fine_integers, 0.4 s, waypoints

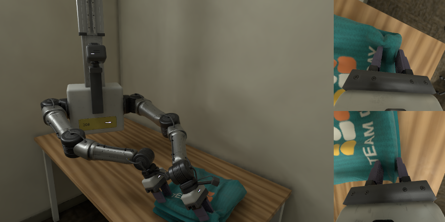R 656 198 94, 34 38 -86, 60 -79 -12, 35. L 798 308 94, 47 39 -79, 61 -79 -3, 33. Base. Camera 1375 -84 690, -89 35 -29, 36 93 3
65611,19808,9378,-26592,-8427,-6571,3469,79794,30773,9414,-26249,-8740,-8890,3313,0,0,0

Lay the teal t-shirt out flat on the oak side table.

65169,20320,9383,-26587,-8426,-6561,2339,79388,31300,9440,-26259,-8739,-8879,2367,-11,17,1
